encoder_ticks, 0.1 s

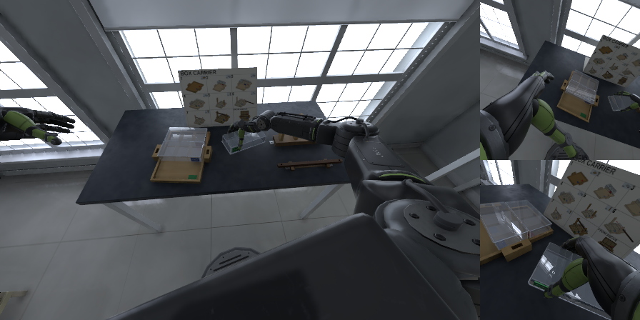R joints 64 41 -85 70 81 -27 25, 617 -182 83, -1 38 -92, 99 16 5, 92, tips 16 -9 124, 20 99 125, 4 98 126, -13 98 122, -28 104 102. L joints 68 66 -47 98 91 -75 65, 521 281 370, -5 -70 -71, -90 -28 33, 96, tips 15 35 107, 21 -129 108, 4 -129 109, -13 -130 105, -30 -123 86. Torso joints 461. Base. Camera 93 -24 660, 56 -20 -81, -34 -94 0
2774,2514,1084,2847,2966,1739,2331,92,16,-9,124,20,99,125,4,98,126,-13,98,122,-28,104,102,2825,2798,1516,3160,3083,1200,2788,96,15,35,107,21,-129,108,4,-129,109,-13,-130,105,-30,-123,86,461,0,0,2048

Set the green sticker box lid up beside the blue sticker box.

2793,2542,1110,2902,2999,1709,2386,78,14,25,127,20,80,128,4,86,126,-12,91,122,-28,103,103,2805,2800,1528,3184,3105,1241,2838,96,15,35,107,21,-129,108,4,-129,110,-13,-130,106,-30,-124,84,461,0,0,2048
